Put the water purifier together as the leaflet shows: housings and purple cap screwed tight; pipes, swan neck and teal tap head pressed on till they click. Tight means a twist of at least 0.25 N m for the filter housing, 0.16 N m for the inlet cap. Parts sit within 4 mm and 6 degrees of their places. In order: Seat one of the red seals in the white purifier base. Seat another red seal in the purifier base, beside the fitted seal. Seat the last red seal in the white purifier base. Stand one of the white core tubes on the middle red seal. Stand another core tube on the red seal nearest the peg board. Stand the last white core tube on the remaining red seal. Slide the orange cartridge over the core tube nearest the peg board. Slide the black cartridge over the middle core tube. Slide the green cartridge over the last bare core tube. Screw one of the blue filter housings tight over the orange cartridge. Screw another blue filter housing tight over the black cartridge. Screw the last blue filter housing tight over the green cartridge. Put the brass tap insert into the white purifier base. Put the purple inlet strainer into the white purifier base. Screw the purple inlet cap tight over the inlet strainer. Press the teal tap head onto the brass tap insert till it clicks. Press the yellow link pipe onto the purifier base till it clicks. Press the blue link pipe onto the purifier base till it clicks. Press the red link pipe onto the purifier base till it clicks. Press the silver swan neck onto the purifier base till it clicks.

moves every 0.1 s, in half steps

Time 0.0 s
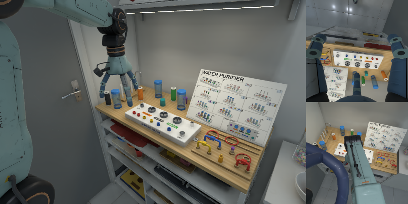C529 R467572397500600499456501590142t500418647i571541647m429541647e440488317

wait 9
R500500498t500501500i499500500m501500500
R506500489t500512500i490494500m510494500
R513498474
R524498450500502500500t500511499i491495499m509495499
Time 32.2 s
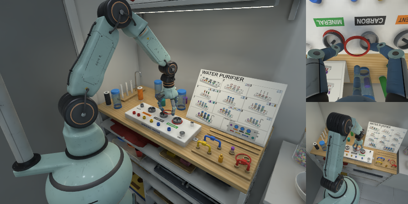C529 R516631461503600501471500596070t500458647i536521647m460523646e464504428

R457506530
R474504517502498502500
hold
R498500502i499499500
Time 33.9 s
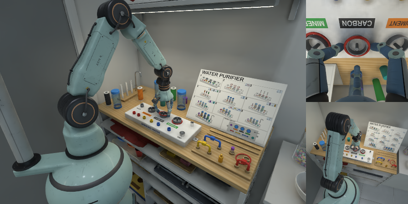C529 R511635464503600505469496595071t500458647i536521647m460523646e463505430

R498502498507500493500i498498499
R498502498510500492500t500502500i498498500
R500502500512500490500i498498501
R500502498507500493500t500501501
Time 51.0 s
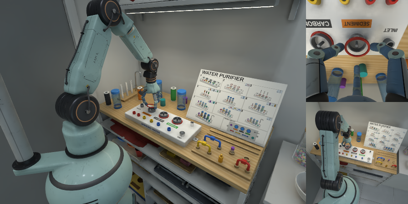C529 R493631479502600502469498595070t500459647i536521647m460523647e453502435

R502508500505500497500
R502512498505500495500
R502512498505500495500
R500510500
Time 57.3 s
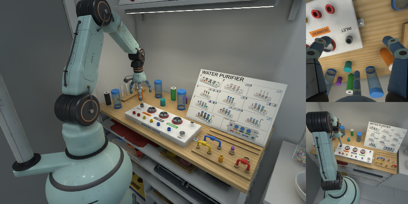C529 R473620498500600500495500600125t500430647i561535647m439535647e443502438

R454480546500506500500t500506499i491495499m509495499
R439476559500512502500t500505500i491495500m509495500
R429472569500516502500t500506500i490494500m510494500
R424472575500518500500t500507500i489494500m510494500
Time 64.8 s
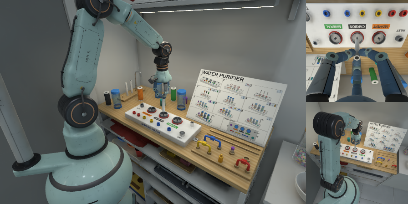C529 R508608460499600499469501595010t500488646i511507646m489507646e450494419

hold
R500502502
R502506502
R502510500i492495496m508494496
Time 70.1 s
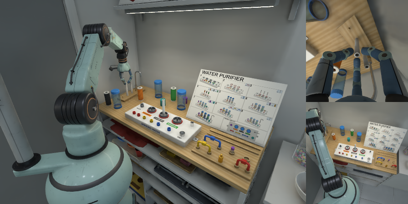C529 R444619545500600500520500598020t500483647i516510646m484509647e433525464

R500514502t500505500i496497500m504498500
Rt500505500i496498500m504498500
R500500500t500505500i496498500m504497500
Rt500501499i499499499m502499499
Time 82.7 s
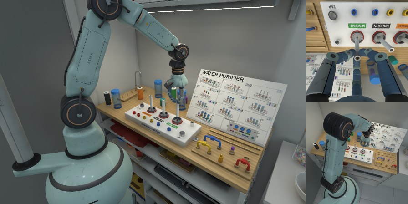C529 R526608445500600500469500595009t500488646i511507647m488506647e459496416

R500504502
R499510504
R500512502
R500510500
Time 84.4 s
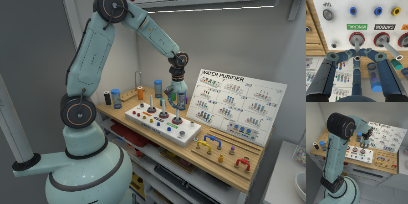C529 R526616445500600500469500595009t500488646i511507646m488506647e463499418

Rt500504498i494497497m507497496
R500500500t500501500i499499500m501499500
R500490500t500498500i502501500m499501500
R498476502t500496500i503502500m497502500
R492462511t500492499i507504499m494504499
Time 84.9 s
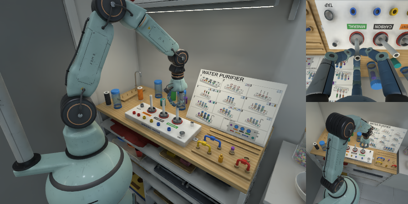C529 R525613446500600500469500595015t500485646i513508647m486508647e462498418

R483454525t500480499i517510499m482510499
R467464551t500471500i525514500m475514500
R450474576m480512500
R439490592i513507500
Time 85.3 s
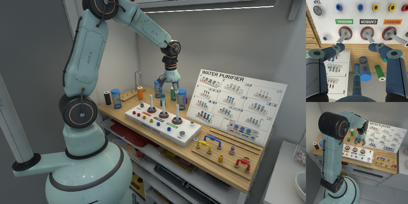C529 R517605458500600500469500595068t500458646i536521647m464521647e455496419

R436502597t500496500m496503500
R435510599
R435514601
R435516599
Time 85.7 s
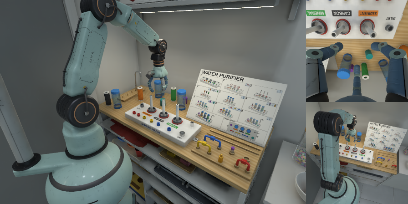C529 R503608480501600499469501595073t500456646i539522646m462522647e451498427

R435518599
R435518599
R437518600
R437520600
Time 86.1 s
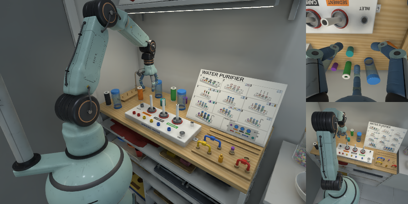C529 R489612502501600499469501595073t500456646i539522646m462522647e449503438

R435520599502502502500
R436520597
R438518594502500500500
R447516583
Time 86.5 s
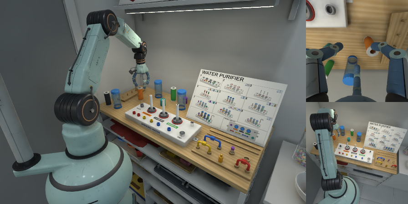C529 R475616523501600499469501595073t500456646i539522646m462522647e446512451

R458514567
R471510545
R483506525
R492502511
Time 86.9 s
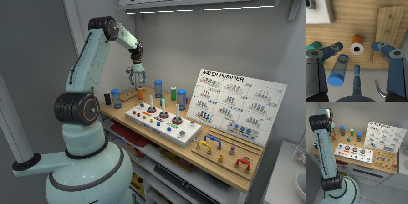C529 R469618532500600499469501595073t500456646i539522646m462522647e444518457

R499500504
hold
hold
R500508498t500505500i496498500m504497500
R500518498
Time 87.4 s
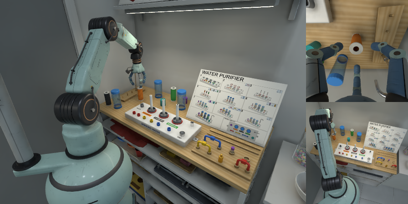C529 R470618532500600500469500595072t500456646i538522646m462522647e444519457

R502526498t500505500i496498500m504497500
R502528498t500505500i496498500m505498500
R502528498t500505500i496498500m505498500
R500528498t500505500i496498500m505498500
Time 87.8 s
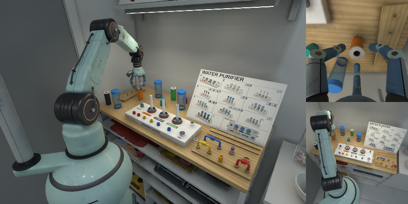C529 R470624532500600499469501595060t500463647i533519646m468519647e445521459

R500522500t500505500i496498500m504497500
R500514500t500505500i496497500m504497500
Rt500505500i496497500m504497500
Rt500505500i496498500m505498500
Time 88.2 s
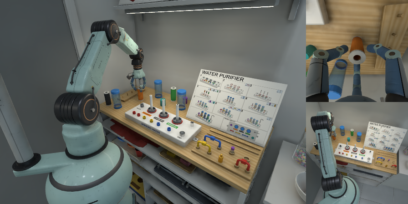C529 R470627532500600500469501595048t500469646i529517646m472516647e445522460

Rt500505500i496498500m505498500
Rt500505500i496498500m505498500
Rt500505500i496498500m504497500
Rt500505500i496498500m504497500
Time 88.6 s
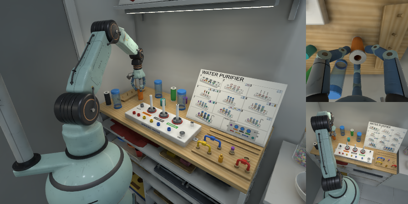C529 R470627532500600500469501595037t500475647i525514646m477514647e445522460

Rt500499500i496498500m500499500
R500498500t500503499i496497499m505497498
R500490500t500508497i490494496m511493495
R501476496t500514494i485491493m517491492
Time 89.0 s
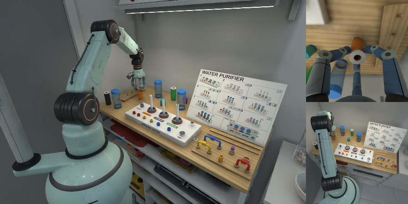C529 R470626532500600500469500595035t500475647i523513647m478512647e445521460

R508458481t500512495i487493494m514492493
R514440462
R522430439m513492494
R529426424i486492494m514491494
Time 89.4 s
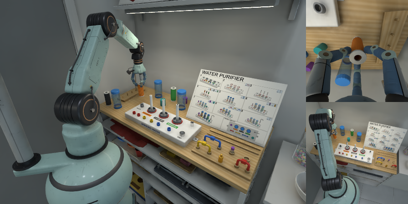C529 R473614524500600500469500595033t500477646i523513646m479513646e444512451

R531426416t500512495i484491493m515490493
R532428413
R535430407
R535434407
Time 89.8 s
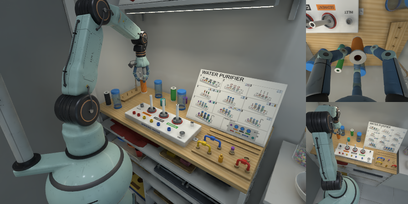C529 R480598505500600501469499595033t500477646i523513646m480512646e442499434

R537446405
R538456402
R534474413
R527490428
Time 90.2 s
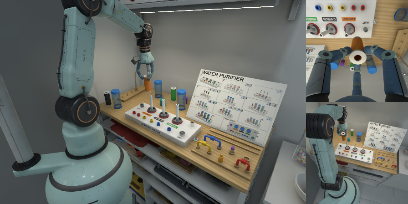C529 R488589484500600501469499595033t500477646i523513646m479512646e439492420

R518500451
R512504470
hold
R501502496
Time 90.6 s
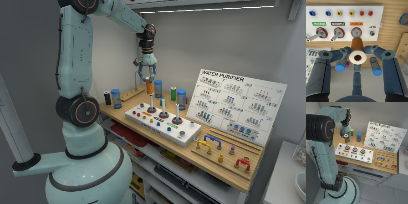C529 R490589477500600500469500595033t500477646i523513646m480512646e438490416

hold
R500500500
hold
R502504500
R502508498
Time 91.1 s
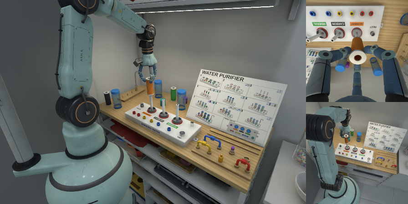C529 R491590477500600500469500595033t500477646i523513646m480512646e438491416

R501510496
R500512498
R500512500
R500512500
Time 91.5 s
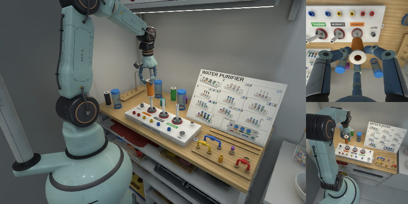C529 R491592476500600500469500595033t500477646i523513646m480512646e439491417

R500508500
hold
hold
R500500500
R500510500
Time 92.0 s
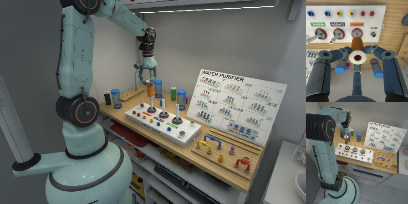C529 R491593476500600500469500595033t500477646i523513646m480512646e439491417

R500522500
R500538500
R500550500
R500556500
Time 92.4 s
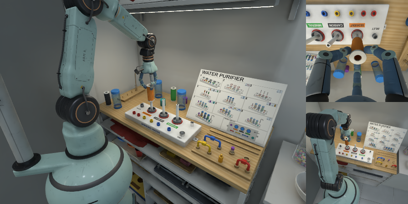C529 R491601476500600500469500595033t500477646i523513646m480512646e442492420

R502560502i484492492m514490493
R500554500
R500546500
R500536500
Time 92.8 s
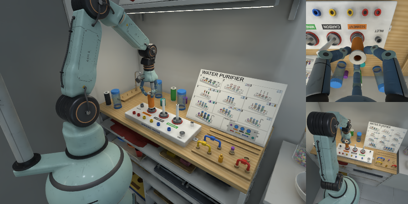C529 R491613476500600500469500595033t500477646i522513646m479512646e445495425

R500530500
R500522500
R500518500
hold
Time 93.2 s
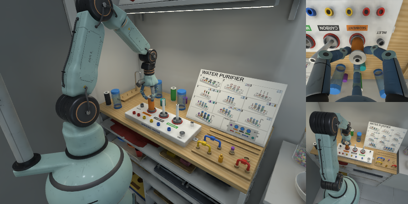C529 R491618476500600500469500595033t500477646i522513646m479512646e447497428

R500502500
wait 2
R500500500t500506498i492495497m508495497
R500498500t500501500i499500500m501500500
R500488500t500498500i502501500m498501500
R498476500t500496500i503502500m497502500
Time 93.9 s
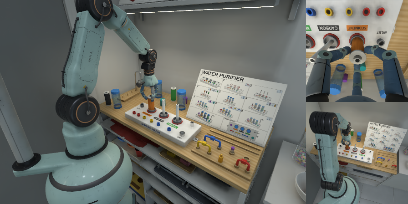C529 R491618476500600500469500595036t500475647i524514646m478513647e447497427

R489464504t500488500i509505500m491505500
R473458511500502500500t500480500i517510500m483510500
R444462525500504500500t500484500i512507500m486508500
R417472536500504502500
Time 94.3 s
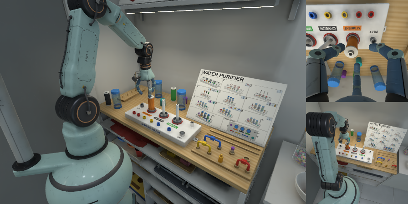C529 R484609479500600500471500596068t500458647i536521646m465520647e441494424

R402480544500506502500i502501500
R392486550500508500500
R389492553500508502500
R389496553502506502500
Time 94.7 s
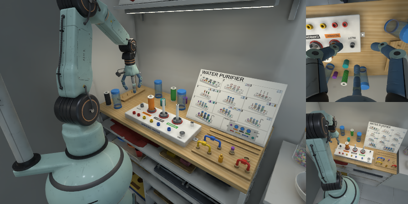C529 R461606490501600499476501597073t500455647i538522646m461522647e434493424

R389498553502506502500
R391500554502508502500
R391506558502508502500
R394512558500506502500
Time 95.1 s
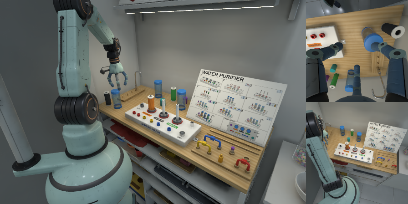C529 R438606502501600500481500598073t500455647i538522646m461522647e428495430

R396524559500506502500
R404534560502506502500
R424538554
R442538545502502502500
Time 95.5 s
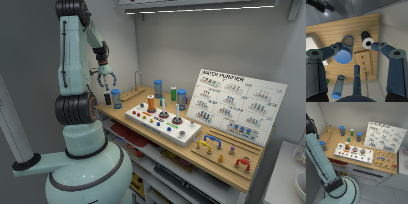C529 R417612514501600499485501599073t500455647i538522646m461522647e421502441

R463530533502502502500
R480520520
R492510509
hold
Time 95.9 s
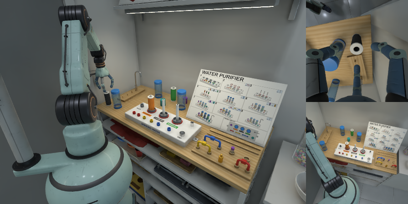C529 R412617519500600500486500599073t500455647i538522646m461522647e419506447

hold
hold
R502510500t500505500i496497500m504497500
R502518500
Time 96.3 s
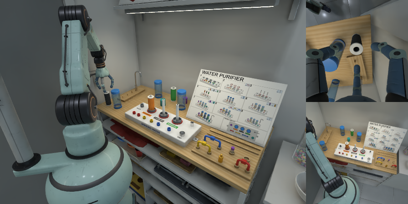C529 R412618519500600500486500599072t500456647i538522646m462522647e419506447

R502526500t500505500m504498500
R502530500t500505500i496498500m505498500
R502532500t500505500i496498500m505498500
R500528500t500505500i496498500m505497500
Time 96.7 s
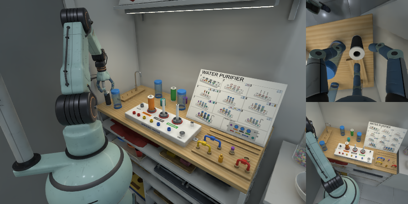C529 R412624519500600500486500599059t500463647i533519646m467519647e419509450

R500520500t500505500i496498500m505497500
R500514498t500505500i496498500m505497500
Rt500505500i496498500m505497500
Rt500505500i496498500m505497500
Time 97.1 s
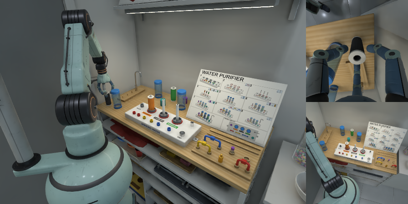C529 R412627519500600500486500599048t500469647i529517646m473516647e419510451

Rt500505500i496498500m505497500
Rt500505500i496498500m505497500
Rt500505500i496498500m505497500
Rt500505500i496498500m505497500
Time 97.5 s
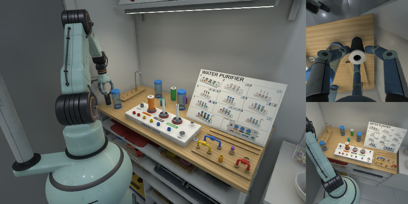C529 R412627519500600500486500599037t500474647i524514646m478513647e419510451

Rt500500499i496498501m500500499
R500498502t500503499i497498499m505497498
R500488502t500509497i491494496m511493495
R504474503t500511496i489493494m514492494
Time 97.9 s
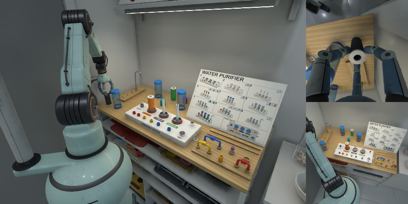C529 R412626519500600500486500599035t500475647i523513647m479512647e419510451

R518450510
R537432520500498502500
R560426526500496500500t500511496i489493495m514492494
R584426527500496500500t500512495i487492494m515491492
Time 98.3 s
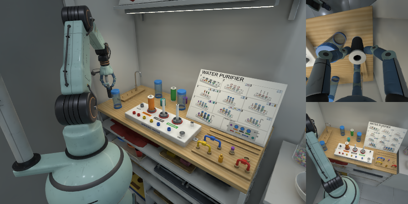C529 R420613523500600500484500599033t500476646i522513646m479512647e422507447

R602432510500496500500t500513494i485491493m517490491
R609442487500494500500
R607454462500492498500t500513495m516490492
R607460444498494498500
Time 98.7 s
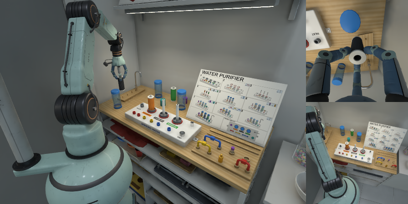C529 R443600521499600500480499598033t500477646i522513646m480512646e431502442

R601464433498494498500
R596470427500494498500
R593472421500494498500
R592474416498494498500
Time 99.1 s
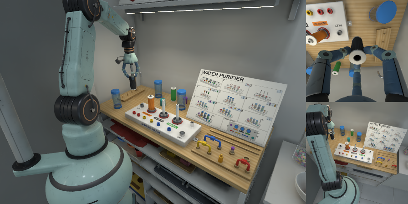C529 R465593505499600501475499597033t500476646i522513646m480512646e436496430

R588480416498494500500
R589482412498496500500
R587486411498496498500
R585492411498496498500
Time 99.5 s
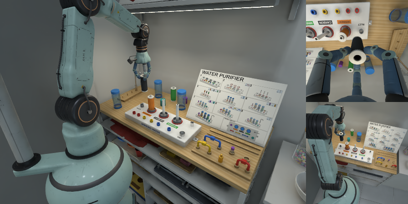C529 R484589486499600501472499596033t500476646i522513646m480512646e438492420

R587496411496496497500
R587500413
R574504425498498498500
R559508438
